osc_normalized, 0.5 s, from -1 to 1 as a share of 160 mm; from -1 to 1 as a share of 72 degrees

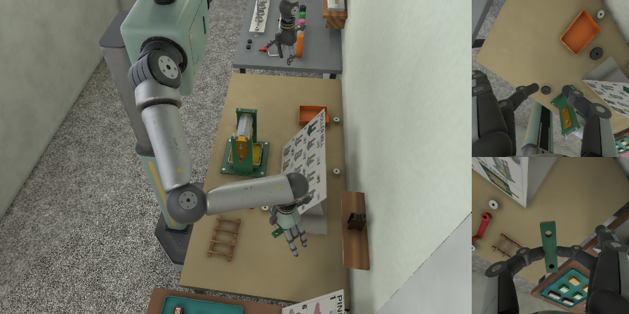R 450 -382 189, 0 0 -100, 69 -72 0, 15, tips 0 -17 128, 23 78 145, 0 15 130, -23 89 140. L 392 364 324, 0 -1 -100, 63 -78 0, 38, tips 0 29 145, 23 -100 131, 0 -27 147, -23 -103 129. Base. Camera 430 -941 1277, -13 61 -78, 99 16 -5

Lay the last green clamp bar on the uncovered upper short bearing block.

[-0.250, 0.062, 0.560, 0.002, 0.003, 0.218, 0.99, 0.000, 0.000, 0.000, 0.000, 0.000, 0.000, 0.000, 0.000, 0.000, 0.000, 0.000, 0.000, 0.000, 0.000, 0.000, 0.000, 0.000, 0.000, 0.40, 0.000, 0.000, 0.000, 0.000, 0.000, 0.000, 0.000, 0.000, 0.000, 0.000, 0.000, 0.000, 0.000, 0.000, 0.000]
